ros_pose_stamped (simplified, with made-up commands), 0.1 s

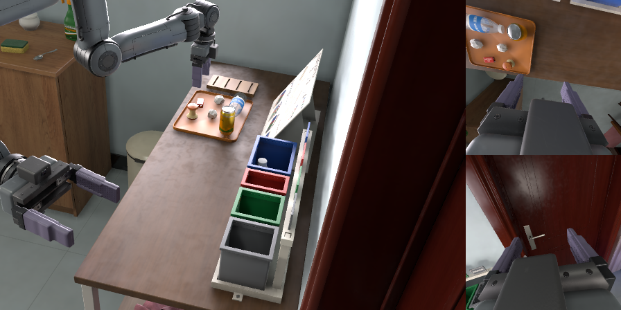R 438 -246 1286, 100 0 -4, 0 -100 0, 94. L 161 614 1046, 0 0 -100, 21 -98 0, 79. Base. Camera 815 -651 1797, -30 75 -59, 90 44 9
right_pose: {position: {x: 0.4380, y: -0.2461, z: 1.2864}, orientation: {x: -0.720, y: 0.001, z: -0.694, w: 0.002}}
right_gripper: {position: 0.0940}
left_pose: {position: {x: 0.1605, y: 0.6139, z: 1.0461}, orientation: {x: 0.995, y: 0.104, z: -0.002, w: 0.000}}
left_gripper: {position: 0.0788}
base: {forward: 0.0000, left: 0.0000, turn_left: 0.000}

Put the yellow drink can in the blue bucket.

left_pose: {position: {x: 0.1610, y: 0.6138, z: 1.0462}, orientation: {x: 0.995, y: 0.104, z: -0.002, w: 0.000}}
base: {forward: 0.0004, left: 0.0021, turn_left: 0.000}
